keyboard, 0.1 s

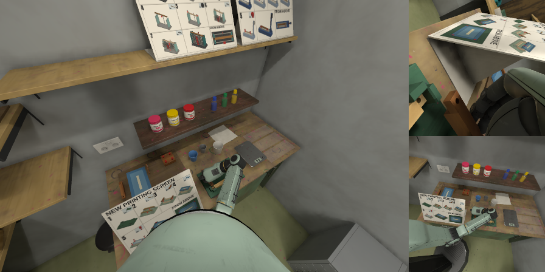R 14 833 421, -31 85 44, -85 -4 -52, 14, tips 20 39 148, 31 72 150, 9 73 149, -14 52 68. Base. Head -2 47. Camera 918, 0 73 68, 100 0 0

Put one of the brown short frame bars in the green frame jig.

> d3 f1 s2 x14
